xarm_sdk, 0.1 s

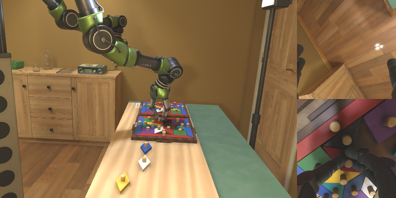R 491 -320 52, 0 -11 -99, 23 -97 11, 2, tips 0 -9 145, 12 6 146, -12 14 147. L 728 220 255, 48 0 -88, -88 0 -48, 126, tips 0 75 145, 12 -74 147, -12 -74 147. Base. Camera -350 -1049 427, 70 67 -25, 70 -71 4
right.set_servo_cartesian([491.2, -319.5, 51.9, 173.7, 1.3, 12.9])
right.set_gripper_position(16)
right.move_thumb(0.0, -9.3, 145.0)
right.move_index(11.5, 6.3, 146.0)
right.move_middle(-11.5, 14.0, 146.7)
left.set_servo_cartesian([727.6, 220.4, 255.2, -151.5, 0.0, -90.0])
left.set_gripper_position(850)
left.move_thumb(0.0, 75.2, 145.4)
left.move_index(11.5, -74.1, 146.5)
left.move_middle(-11.5, -74.1, 146.5)
base.move(0.0, 0.0, 0.0)

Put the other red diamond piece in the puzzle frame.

right.set_servo_cartesian([490.8, -319.5, 51.6, 173.7, 1.2, 12.9])
right.set_gripper_position(0)
right.move_thumb(0.0, -6.3, 144.0)
right.move_index(11.5, 5.5, 145.7)
right.move_middle(-11.5, 7.4, 144.5)
left.set_servo_cartesian([727.4, 220.5, 255.4, -151.4, 0.0, -90.0])
base.move(-0.1, 0.0, 0.0)
